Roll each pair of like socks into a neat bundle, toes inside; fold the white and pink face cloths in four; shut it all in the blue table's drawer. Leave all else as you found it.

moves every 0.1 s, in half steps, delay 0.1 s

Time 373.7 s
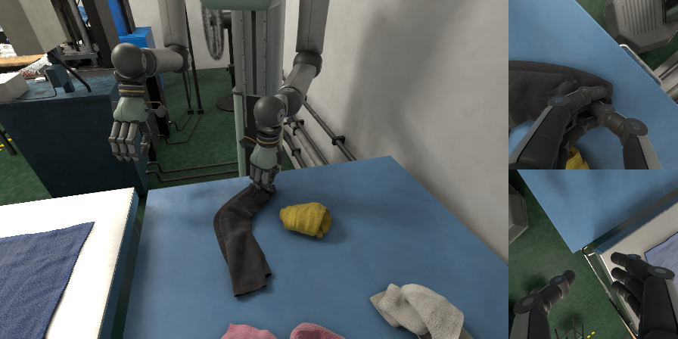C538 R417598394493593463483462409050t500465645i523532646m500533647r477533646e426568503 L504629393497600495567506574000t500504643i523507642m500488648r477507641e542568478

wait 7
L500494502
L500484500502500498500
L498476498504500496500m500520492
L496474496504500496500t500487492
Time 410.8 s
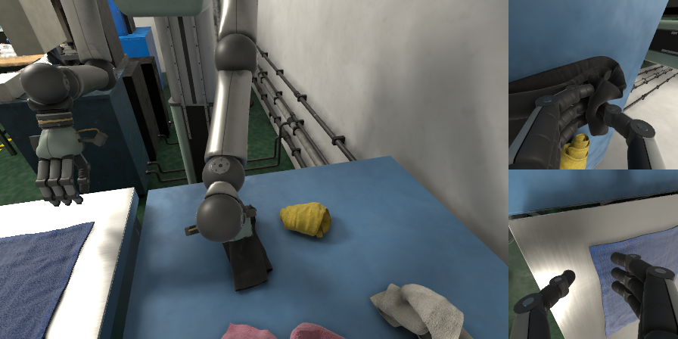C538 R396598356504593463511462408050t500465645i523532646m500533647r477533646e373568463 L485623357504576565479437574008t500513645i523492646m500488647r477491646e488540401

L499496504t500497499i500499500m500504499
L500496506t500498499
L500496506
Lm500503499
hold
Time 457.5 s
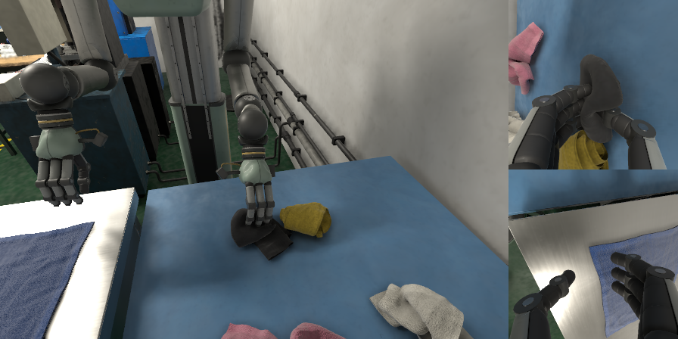C538 R396598355504593463511462408050t500465645i523532646m500533647r477533646e373568463 L497622358502580440469557576011t500511642i523490645m500482647r477489645e482566482

L499456516514506496500
L504454516513506498500
L506456514513504498500t500483492i500508497r500508497
L507456512511504497500
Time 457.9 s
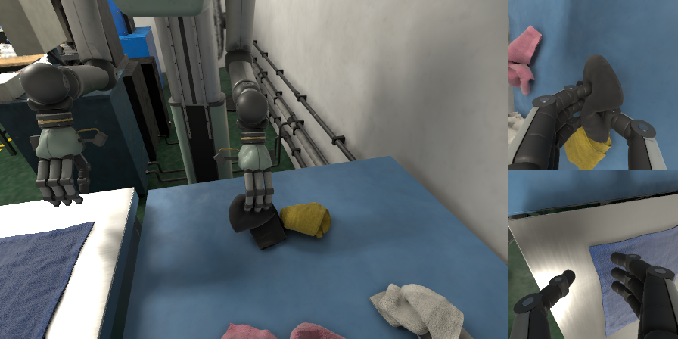C538 R396598356504593463511462408050t500465645i523532646m500533647r477533646e373568463 L497613362502586449473550583011t500511642i523490645m500483647r477490645e485566481

L507456511511506497500
L509456511509508497500
L512456510509508497500t500483492
L512456508510508495500t500484492m500515495r500507497
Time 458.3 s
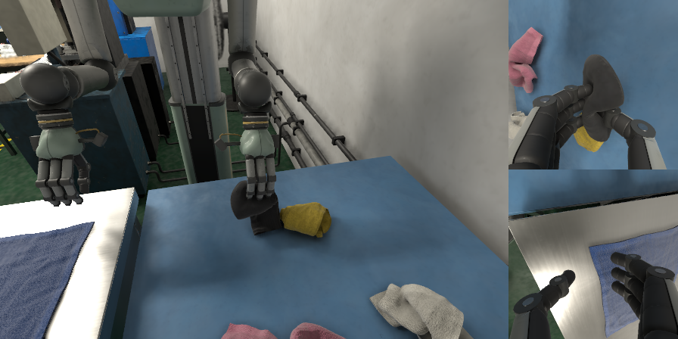C538 R396598355504593463511462408050t500465645i523532646m500533647r477533646e373568463 L499604364502589455479544587011t500511643i523490645m500483647r477490645e486567479

L511458505508508494500t500485493m500514495r500506498
L513458504507508496500i500507498
L513458506507508496500i500506498
L510460507507508496500t500486493
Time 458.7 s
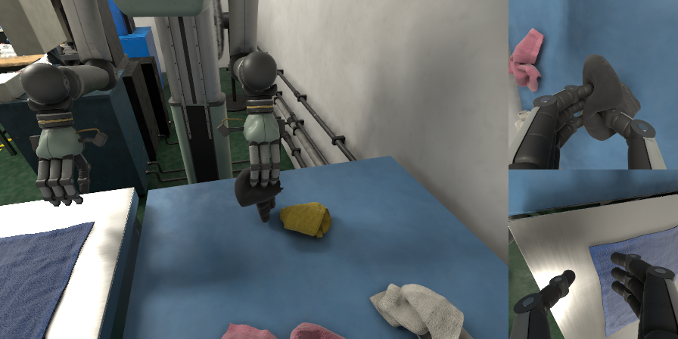C538 R396598355504593463511462408050t500465645i523532646m500533647r477533646e373568463 L502595365502592461485539591011t500512643i523491645m500483647r477490645e488568474

L507472504m500513496
Lt500487494r500505498
L501498502i500505498
Lm500512496
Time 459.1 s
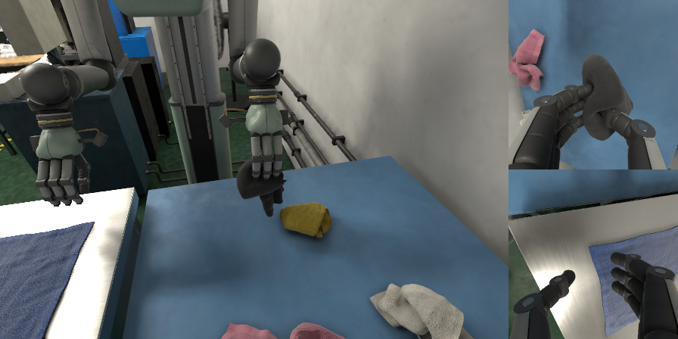C538 R396598355504593463511462408050t500465645i523532646m500533647r477533646e373568463 L503591365502593462488538592011t500512644i523491645m500484647r477490645e488568472

Lt500488494
hold
Lt500488495r500504498
L498500499
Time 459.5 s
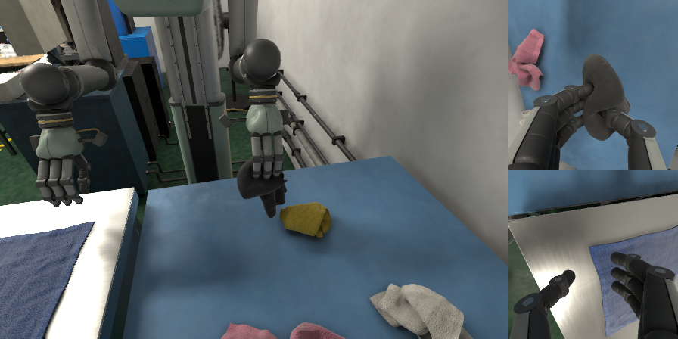C538 R396598355504593463511462408050t500465645i523532646m500533647r477533646e373568463 L503592365502593462488538592011t500512644i523491645m500484647r477490645e488568472

hold
Lt500488495r500504499
Li500504499
hold
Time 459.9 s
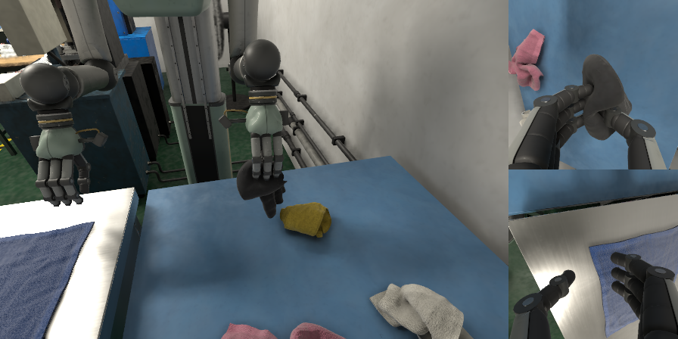C538 R396598355504593463511462408050t500465645i523532646m500533647r477533646e373568463 L503592365502593462488538592011t500512644i523490645m500484647r477490646e488568471

hold
Lt500489495m500511496
Lm500511497
Lt500490496m500510497
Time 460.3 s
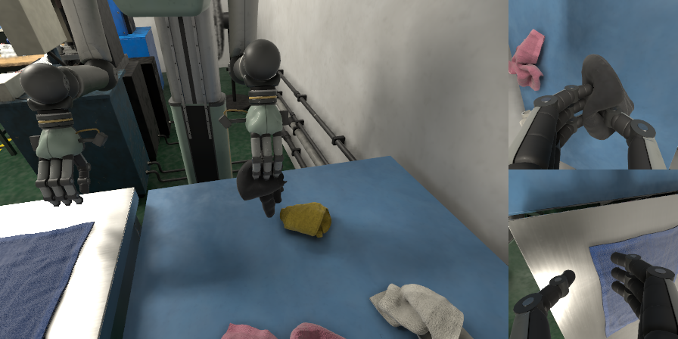C538 R396598355504593463511462408050t500465645i523532646m500533647r477533646e373568463 L503592365502593462488538592011t500512644i523490646m500484647r477490646e488568471

Lr500503499
hold
Lt500490496i500504499
Lt500491497i500503499
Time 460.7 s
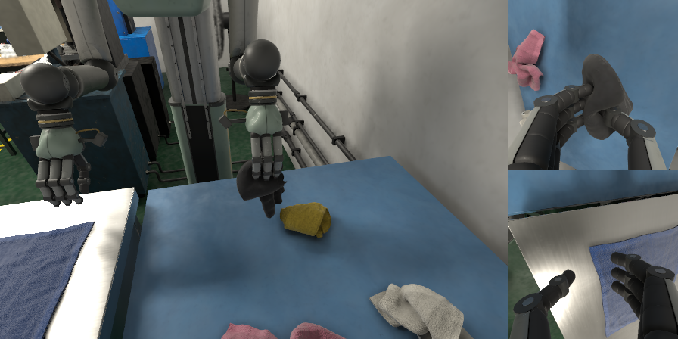C538 R396598355504593463511462408050t500465645i523532646m500533647r477533646e373568463 L503592365502593462488538592012t500513644i523490646m500484648r477490646e488568471

B502508506
Lt500492497m500509497r500503499 B506520516
B509535527
Lt500493497r500502499 B512546535
